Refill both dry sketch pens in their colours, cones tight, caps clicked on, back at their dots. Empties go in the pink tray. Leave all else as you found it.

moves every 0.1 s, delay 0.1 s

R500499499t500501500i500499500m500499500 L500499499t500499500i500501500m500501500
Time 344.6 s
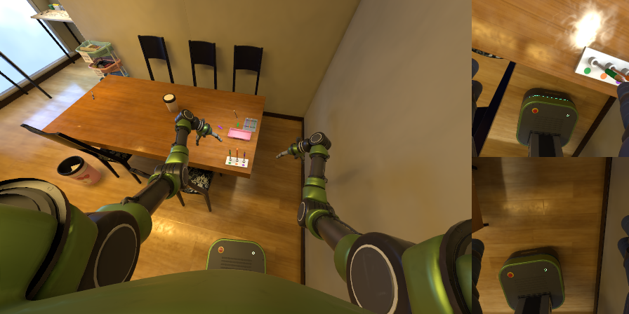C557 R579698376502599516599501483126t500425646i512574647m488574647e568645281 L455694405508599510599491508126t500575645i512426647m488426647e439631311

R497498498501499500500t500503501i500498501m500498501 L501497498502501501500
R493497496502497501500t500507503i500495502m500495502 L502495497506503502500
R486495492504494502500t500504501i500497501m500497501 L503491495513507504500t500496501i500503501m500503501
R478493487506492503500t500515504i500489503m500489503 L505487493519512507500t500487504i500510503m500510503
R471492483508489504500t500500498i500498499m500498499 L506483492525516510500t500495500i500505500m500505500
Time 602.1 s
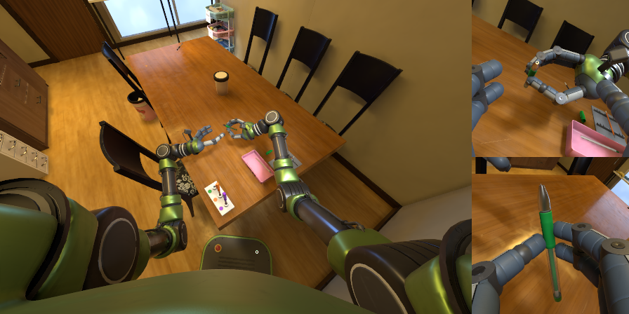C557 R491652397416526548525440576005t500488645i512510646m488510646e551638298 L475641378572501570565463434088t500553646i512448647m488448646e442655267

R500502516515501489500 L501502508486497492500t500496500i500505500m500505500
R500502515514500489500 L501502508485497492500t500496500i500505500m500505500
R501503516514501489500 L502502508485497492500t500496500i500505500m500505500
R501503515514501489500 L502502508485496492500t500496500i500505500m500505500
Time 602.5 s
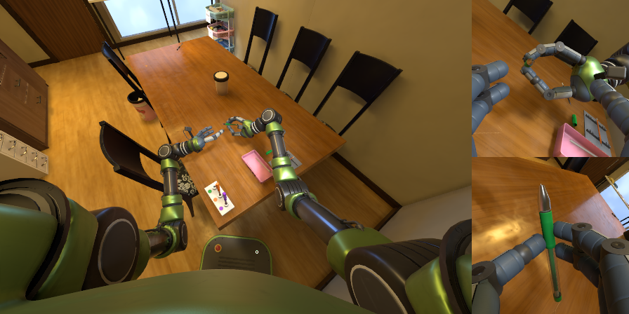C557 R491653403420527553517425564005t500488645i512510646m488510646e550637299 L475642381570507571563446444077t500547646i512453647m488453646e443655267

R500503514514501490500 L502502508485496492500t500496500i500505500m500505500
R500502513513500490500 L502502508485496492500t500496500i500505500m500505500
R500501511510500492500 L501501508486497492500t500495500i500505500m500505500
R500501508507500494500 L501502508486497492500t500492500i500505500m500505500
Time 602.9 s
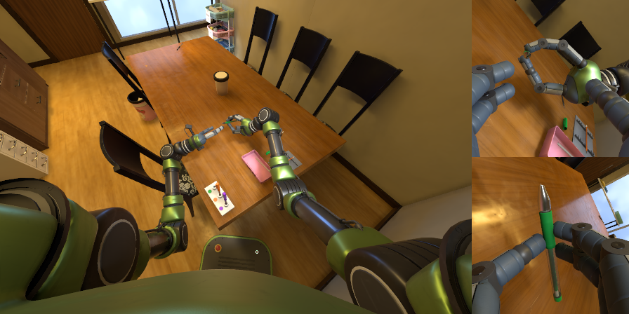C557 R491654408423528558508414551005t500488645i512510646m488510646e548636299 L475643384568513572559432457067t500542646i512459647m488459646e443656266

R501500504504501497500 L501502508486497492500t500495500i500505500m500505500
L502502508485497492500t500495500i500505500m500508500
R501499499 L502501508485497492500t500495500i500505500m500505500
L502501508485497492500t500495500i500505500m500505500
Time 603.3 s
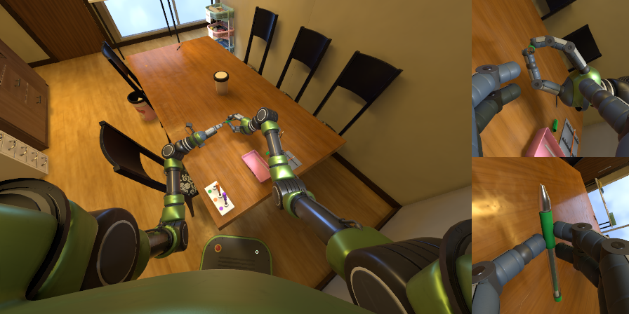C557 R491655410425528560505412547005t500488645i512510646m488510646e547636300 L476644387567519572553420471054t500536646i512464647m488465646e443655267

L502502508485496492500t500494500i500505500m500505500
L501502508486496492500t500494500i500509500m500505500
L501502508486496492500t500494500i500505500m500505500
L501502508486497492500t500494500i500505500m500505500
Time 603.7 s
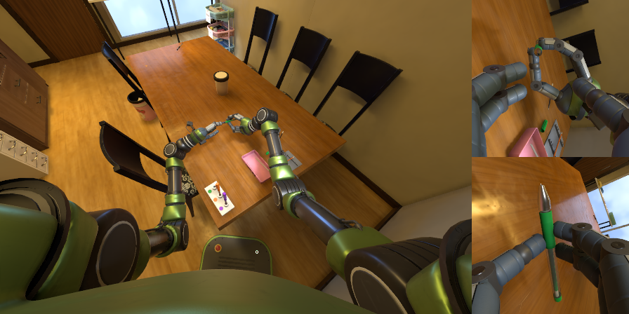C557 R491655410425528560505412547005t500488645i512510646m488510646e547636300 L476645390566525571546412488041t500529646i512471647m488471647e444655267

L502502508485497492500t500494500i500505500m500505500
L502502509485497492500t500494500i500505500m500505500
L502502508486497492500t500494500i500505500m500505500
L501502507487497493500t500495500i500505500m500505500
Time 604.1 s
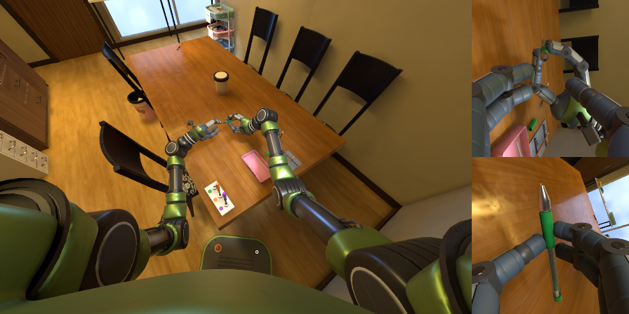C557 R491655410425528560505412547005t500488645i512510646m488510646e547636300 L477646393567531568538407505029t500522646i512477647m488476646e444655269

L501501505489498495500i500505500m500505500
L501500504492498496500i500504500m500505500
Lt500496498i500502499m500502499
Lt500500499i500502500m500502500
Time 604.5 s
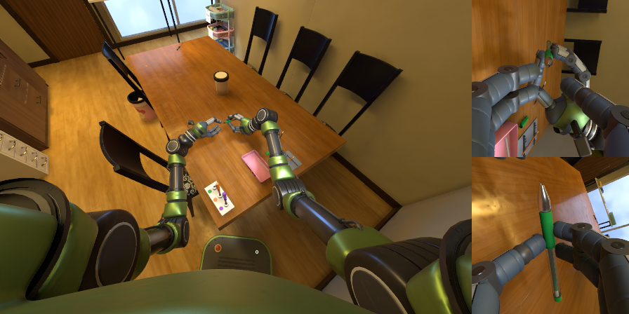C557 R491655410425528560505412547005t500488645i512510646m488510646e547636300 L477647395567535566531407517020t500518646i512482647m488482646e444655270

Li500501500
Lt500502501
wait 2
L503501502
L506503505
L511505509
